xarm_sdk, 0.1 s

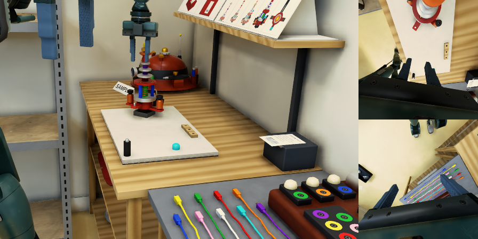R 381 -169 1176, 0 0 -100, 0 100 0, 110. L 266 584 1019, 1 -7 -100, 100 8 0, 35. Base. Camera 659 -739 1273, -18 93 -32, 98 20 4
right.set_servo_cartesian([381.1, -168.7, 1176.2, -180.0, 0.0, 180.0])
right.set_gripper_position(850)
left.set_servo_cartesian([265.7, 583.6, 1019.0, 179.8, 4.0, 94.6])
left.set_gripper_position(270)
base.move(0.0, 0.0, 0.0)

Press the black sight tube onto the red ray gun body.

right.set_servo_cartesian([381.0, -168.8, 1176.1, -180.0, 0.0, 180.0])
left.set_servo_cartesian([273.3, 538.9, 991.1, 180.0, 5.8, 104.4])
base.move(-0.1, 0.1, 0.0)
